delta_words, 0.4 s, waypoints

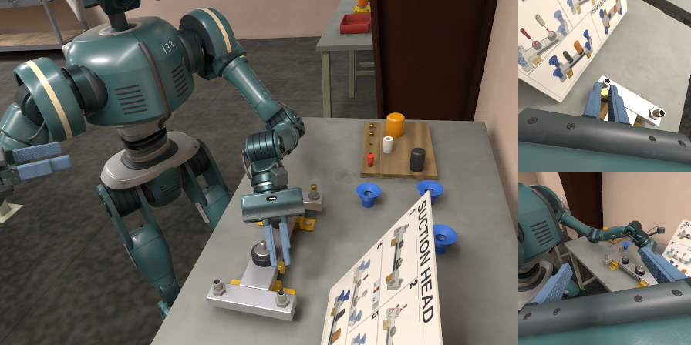R -384 313 567, 81 18 55, 58 -20 -79, 110. L -31 531 490, 5 67 -74, -100 1 -5, 12. Base. Camera 1500, -7 57 82, 99 13 0

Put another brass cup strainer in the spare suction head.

R right 0 L left 2 down 3 near 19 tipaway 0 close 4 B500500500
